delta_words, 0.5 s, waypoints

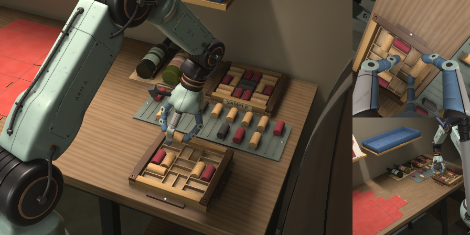R 18 845 982, -27 95 -15, 33 24 91, 54, tips 0 -35 146, 31 17 147, -31 17 147. Base. Camera 915, 2 62 78, 100 -3 0

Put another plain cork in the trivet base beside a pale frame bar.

R right 1 down 10 away 2 tipaway 0 close 15t500500500i495500499m505500499 B500500500
